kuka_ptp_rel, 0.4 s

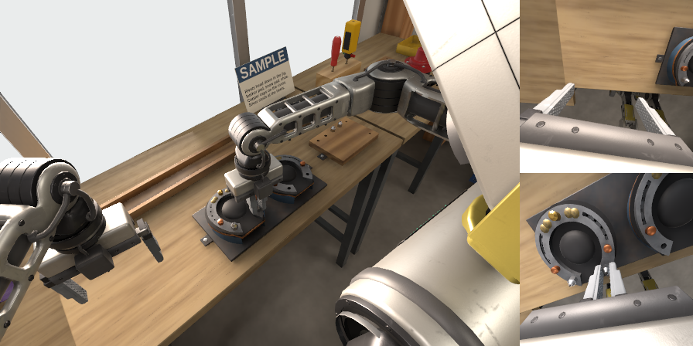R joints 87 4 -92 87 -92 87 -95, 406 58 71, 0 0 -100, -5 -100 0, 13. L joints 98 78 -85 117 -83 100 -142, 361 343 167, 0 0 -100, -3 -100 0, 110. Torso joints 405. Base. Camera 62 246 582, 60 -35 -72, -56 -83 -6

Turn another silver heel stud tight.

R: PTP_REL {A1 -0.51, A2 -0.01, A3 0.55, A4 -0.02, A5 -0.56, A6 0.50, A7 46.30}
R: GRIP(0.0)
